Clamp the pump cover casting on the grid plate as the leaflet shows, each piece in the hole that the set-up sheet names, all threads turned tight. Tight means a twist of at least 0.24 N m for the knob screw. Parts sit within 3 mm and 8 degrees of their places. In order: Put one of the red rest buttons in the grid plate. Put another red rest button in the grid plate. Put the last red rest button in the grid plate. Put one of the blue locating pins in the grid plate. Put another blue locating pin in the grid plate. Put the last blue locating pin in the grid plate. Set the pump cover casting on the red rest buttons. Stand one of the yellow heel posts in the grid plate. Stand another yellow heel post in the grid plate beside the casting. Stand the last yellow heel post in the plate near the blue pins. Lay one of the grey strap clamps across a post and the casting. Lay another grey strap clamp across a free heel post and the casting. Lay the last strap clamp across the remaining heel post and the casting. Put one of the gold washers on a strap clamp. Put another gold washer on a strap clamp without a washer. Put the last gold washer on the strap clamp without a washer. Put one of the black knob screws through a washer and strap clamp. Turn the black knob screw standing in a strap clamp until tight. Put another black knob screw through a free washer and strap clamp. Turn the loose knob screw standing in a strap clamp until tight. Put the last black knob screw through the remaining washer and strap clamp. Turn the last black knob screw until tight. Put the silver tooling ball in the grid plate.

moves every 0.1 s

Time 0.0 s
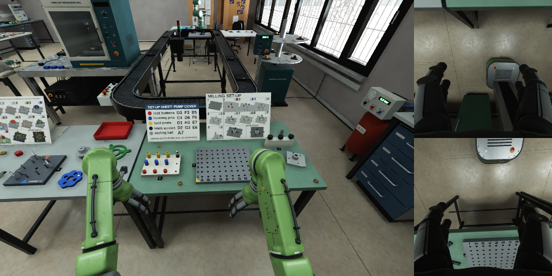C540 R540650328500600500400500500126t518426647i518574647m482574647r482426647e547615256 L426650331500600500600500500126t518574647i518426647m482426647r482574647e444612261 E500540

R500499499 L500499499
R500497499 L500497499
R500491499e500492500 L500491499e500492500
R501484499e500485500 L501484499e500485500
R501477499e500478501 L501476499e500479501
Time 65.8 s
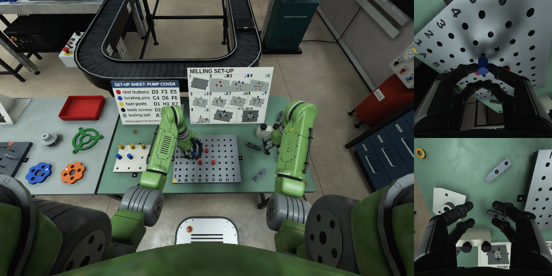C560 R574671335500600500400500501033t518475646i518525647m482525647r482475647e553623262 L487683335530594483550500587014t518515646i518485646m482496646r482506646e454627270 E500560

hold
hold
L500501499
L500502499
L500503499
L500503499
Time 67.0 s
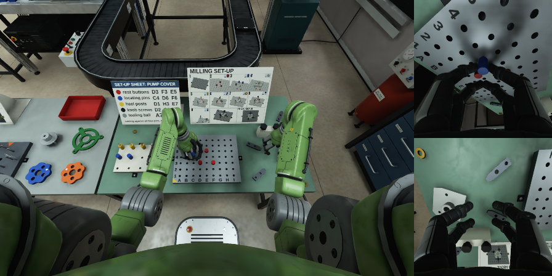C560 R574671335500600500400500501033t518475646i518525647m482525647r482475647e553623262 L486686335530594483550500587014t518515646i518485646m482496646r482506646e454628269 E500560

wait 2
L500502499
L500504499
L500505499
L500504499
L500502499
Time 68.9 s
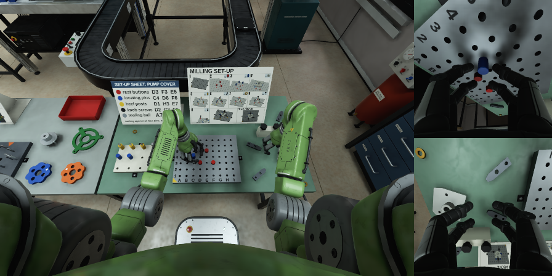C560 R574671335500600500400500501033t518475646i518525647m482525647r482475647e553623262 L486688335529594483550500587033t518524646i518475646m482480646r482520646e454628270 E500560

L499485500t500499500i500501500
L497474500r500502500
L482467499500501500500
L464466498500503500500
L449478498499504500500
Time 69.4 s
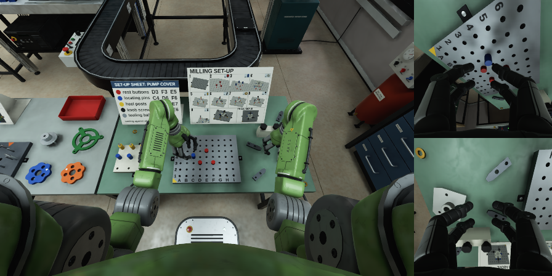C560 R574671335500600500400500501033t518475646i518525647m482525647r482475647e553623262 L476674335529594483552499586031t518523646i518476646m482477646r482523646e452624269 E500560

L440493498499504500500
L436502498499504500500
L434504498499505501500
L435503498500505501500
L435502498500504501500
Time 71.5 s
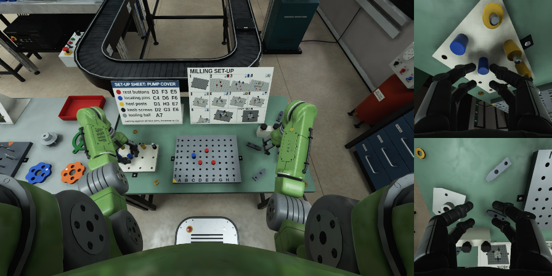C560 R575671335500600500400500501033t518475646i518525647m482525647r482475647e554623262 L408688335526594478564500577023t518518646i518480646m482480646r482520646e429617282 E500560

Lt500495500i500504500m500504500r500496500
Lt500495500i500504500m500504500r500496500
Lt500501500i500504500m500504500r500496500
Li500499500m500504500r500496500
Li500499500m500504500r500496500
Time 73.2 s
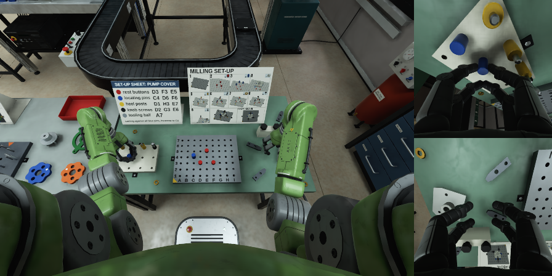C560 R575671335500600500400500501033t518475646i518525647m482525647r482475647e554623262 L408688335526594478564500577014t518515646i518485646m482495645r482506645e429617282 E500560

L501495499501501500500
L501485499
L503474500
L515464502
L529461504
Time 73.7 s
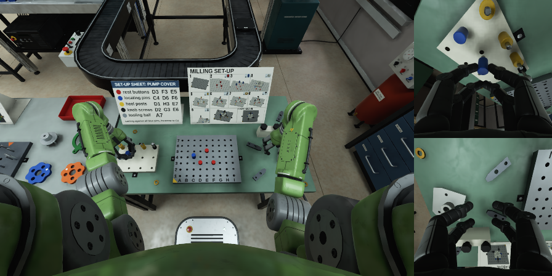C560 R575671335500600500400500501033t518475646i518525647m482525647r482475647e554623262 L410678335526594479565500576014t518515646i518485646m482495646r482506645e431613281 E500560

L546473507
L557489510
L562498511
L562500511
L562501511
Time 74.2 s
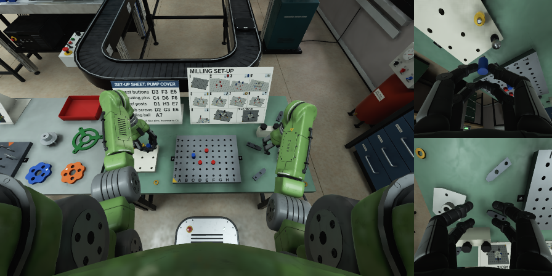C560 R574671335500600500400500501033t518475646i518525647m482525647r482475647e553623262 L438671340525594478565500576014t518515646i518485646m482495646r482506645e441613279 E500560

L562501511e518505505
L562500511
L562500511
L561500510
L561500511
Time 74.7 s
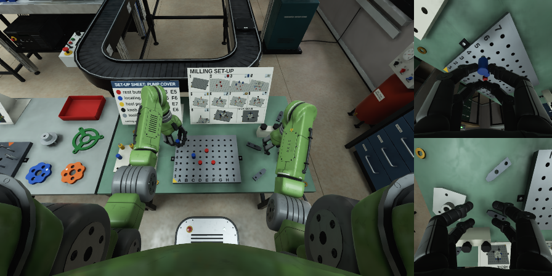C560 R574671335500600500400500501033t518475646i518525647m482525647r482475647e553623262 L471672346525594478565501576014t518515646i518485646m482495646r482506645e452617283 E500560

L560504511
L555509510
L537517506
L517522502
L504519499
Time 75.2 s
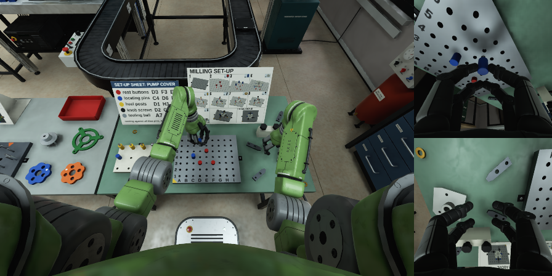C560 R574671335500600500400500501033t518475646i518525647m482525647r482475647e553623262 L493678350525594477565501576014t518515646i518485646m482495646r482506645e460619289 E500560

L500513499
L499507499
hold
hold
hold
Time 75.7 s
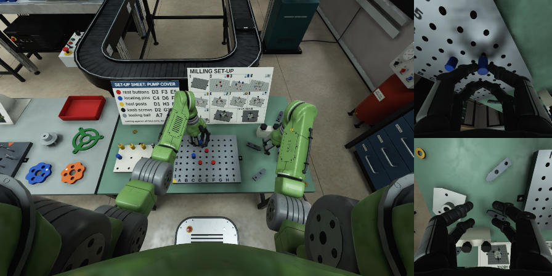C560 R574671335500600500400500501033t518475646i518525647m482525647r482475647e553623262 L494683350526594478565500576014t518515646i518485646m482495646r482506645e460621289 E500560

hold
hold
hold
L498500500
L498502501
L498503501
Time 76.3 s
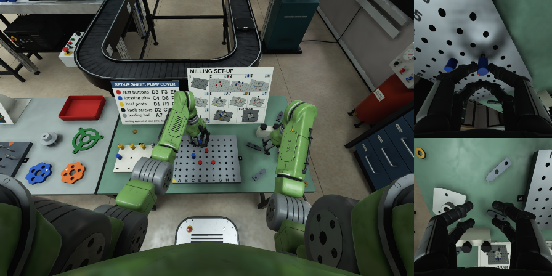C560 R574671335500600500400500501033t518475646i518525647m482525647r482475647e553623262 L494684351526594478565500576014t518515646i518485646m482495646r482506645e460621289 E500560

L499503500
L499503499
L499503499
hold
hold
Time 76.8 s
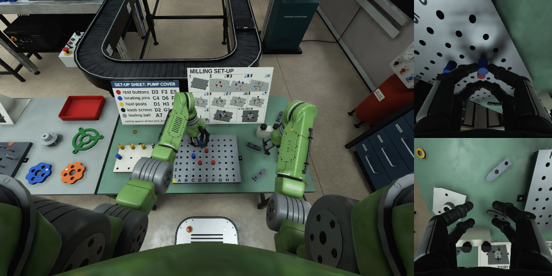C560 R574671335500600500400500501033t518475646i518525647m482525647r482475647e553623262 L494686351526594478565500576014t518515646i518485646m482495646r482506645e460621289 E500560

hold
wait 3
L500502498
L500504498
L500505499
L499504500
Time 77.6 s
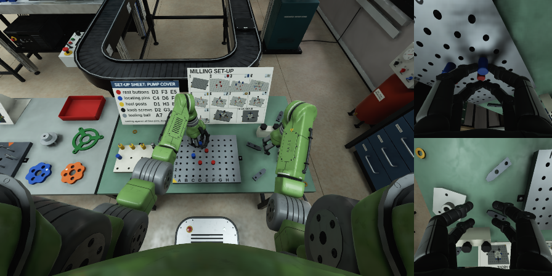C560 R574671335500600500400500501033t518475646i518525647m482525647r482475647e553623262 L494688351526594478565500576014t518515646i518485646m482495646r482506645e460622289 E500560

L499503499
hold
hold
L499500499500499500500t500490496i500514494m500513493r500487493
Lt500497499i500505498m500505498r500495498
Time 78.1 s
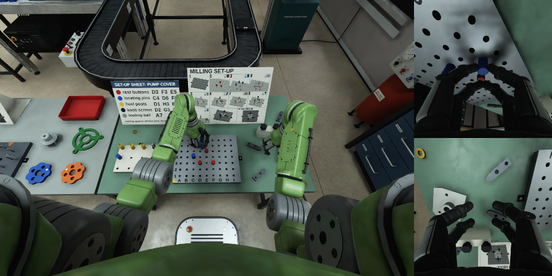C560 R574671335500600500400500501033t518475646i518525647m482525647r482475647e553623262 L494688351526594478564500577014t518515646i518485646m482495646r482506645e460622289 E500560

Lt500501500i500499500m500499500r500501500
Lt500501500i500499500m500499500r500501500
Lt500502500i500498500m500498500r500502500
Lt500502500i500498500m500498500r500502500
Lt500506500i500494500m500493500r500507500
Lt500508500i500492500m500485500r500514500
L500498499t500506500i500495500
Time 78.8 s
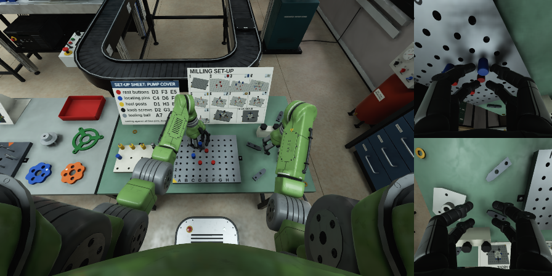C560 R574671335500600500400500501033t518475646i518525647m482525647r482475647e553623262 L494688351526594478564500577030t518523646i518477646m482484646r482516646e460622289 E500560

L500495499t500501500i500498500r500510500
L499486499500501500500m500495501r500505501
L496476498
L480472496
L462475493
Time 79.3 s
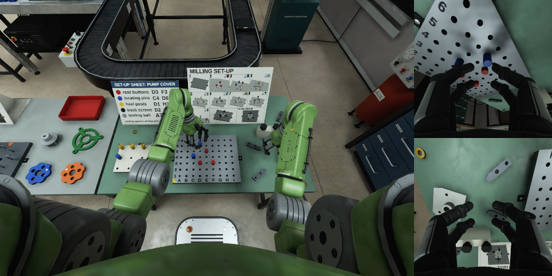C560 R574671335500600500400500501033t518475646i518525647m482525647r482475647e553623262 L488679350526594479564500576031t518523646i518476646m482477647r482523647e458620288 E500560

L449485490
L442494489
L439499489499500500500
L439500489
L439500489
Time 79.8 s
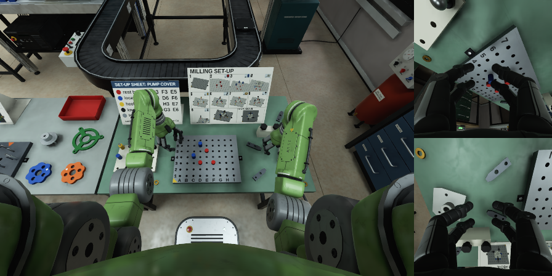C560 R575671335500600500400500501033t518475646i518525647m482525647r482475647e553623262 L458676345527594479564499577031t518523646i518476646m482477647r482524647e448619282 E500560

L439500489
L439500488
L439500488
L439500488
L439499489
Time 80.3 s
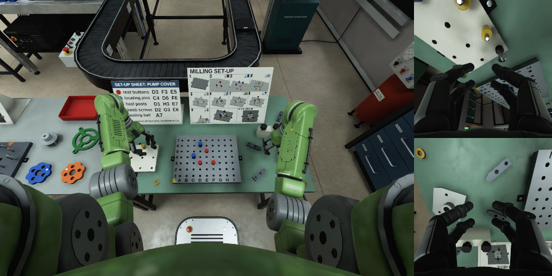C560 R575671335500600500400500501033t518475646i518525647m482525647r482475647e553623262 L426676340527594478564499577031t518523646i518476646m482477647r482524647e438615281 E500560

L439499489
L439500489
L441505489
L447510490
L465518493
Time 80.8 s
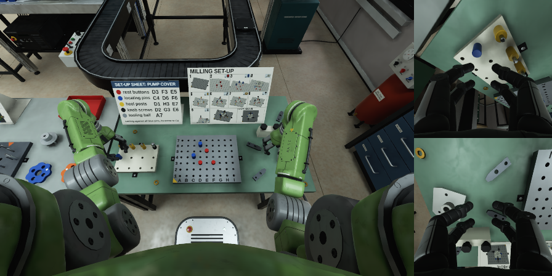C560 R575671335500600500400500501033t518475646i518525647m482525647r482475647e554623262 L396679335527594478564499577031t518523646i518476646m482477647r482524647e424610285 E500560

L484524496
L496522498
L501515499
L502508499
hold
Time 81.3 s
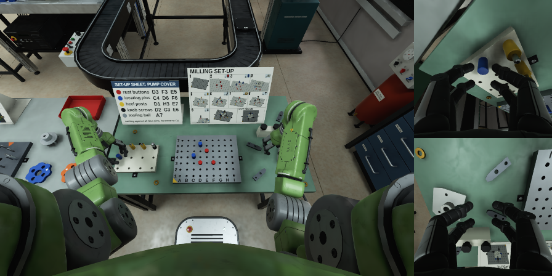C560 R575671335500600500400500501033t518475646i518525647m482525647r482475647e554623262 L394688335526594478564500576031t518523646i518476646m482477647r482524647e421614286 E500560

hold
hold
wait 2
L502499499
hold
L501499499
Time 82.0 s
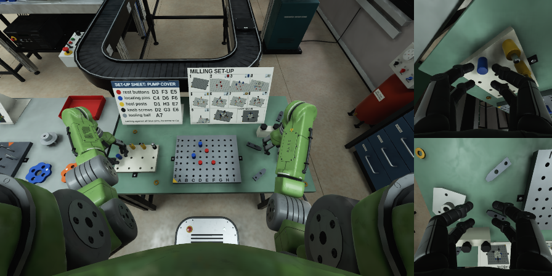C560 R575671335500600500400500501033t518475646i518525647m482525647r482475647e554623262 L394688335526594478564500576031t518523646i518476646m482477647r482524647e422614286 E500560

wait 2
L501499498t500496501i500504501m500506500r500495500
L501499497500499500500
Lt500495500i500504500m500506500r500495500
L501500499t500494500i500506500m500506500r500494500
Lt500494500i500506500m500506500r500495500
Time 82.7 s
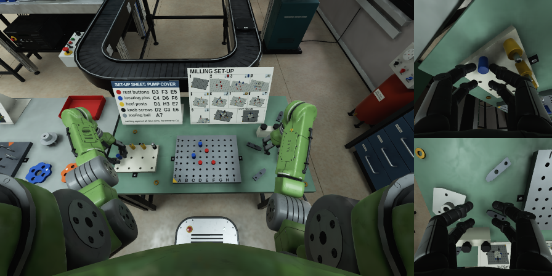C560 R575671335500600500400500501033t518475646i518525647m482525647r482475647e554623262 L395688334526594478564500577021t518518647i518481647m482483647r482518647e422614286 E500560

L501499499t500494500m500506500r500494500
Lt500499500i500501500m500506500r500494500
Lt500500499m500506500r500494500
Li500501499m500506500r500494500
Lm500506499r500494499
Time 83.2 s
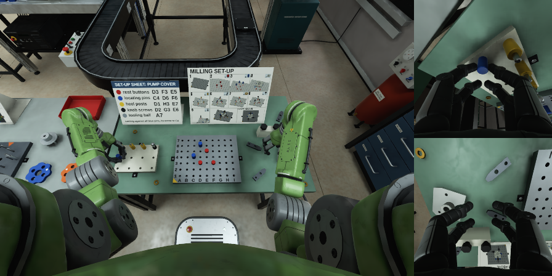C560 R575671335500600500400500501033t518475646i518525647m482525647r482475647e554623262 L395688334526594478564500577018t518516647i518482647m482492647r482510647e422614286 E500560

Lt500498499i500502499m500502499r500497499
Lt500493498i500510497m500508496r500493497
Lt500488496i500517494m500514493r500486493
Lt500485494i500522491m500519490r500481490
Lr500482490
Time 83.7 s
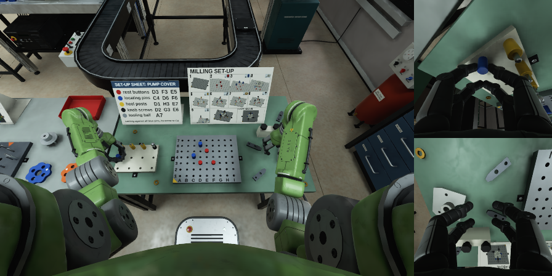C560 R575671335500600500400500501033t518475646i518525647m482525647r482475647e554623262 L395688334526594478564500577014t518514647i518484647m482495646r482506646e422614286 E500560

Lm500518490
Lt500485494
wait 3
L501498499
L501495499
L501485499
L503474499500501500500
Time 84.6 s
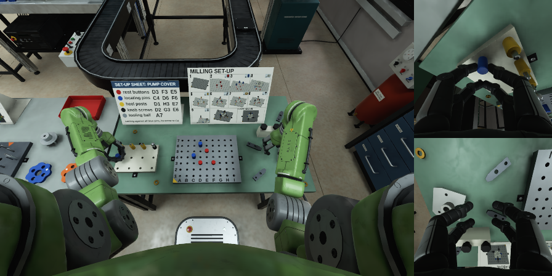C560 R575671335500600500400500501033t518475646i518525647m482525647r482475647e554623262 L395686334526594478564500577014t518514647i518484647m482495646r482506646e422614285 E500560

L515463501500502500500
L530461503500504500500
L547473506499506500500
L559489507499508499500
L564498508499509499500
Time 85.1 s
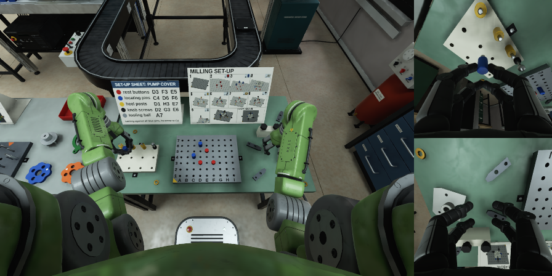C560 R575671335500600500400500501033t518475646i518525647m482525647r482475647e554623262 L409672336524594477569500572014t518514647i518484647m482495646r482506646e432609282 E500560

L564500509499508499500
L563501508500508499500
L563501508500508499500
L563501507500508499500
L562500508500508499500
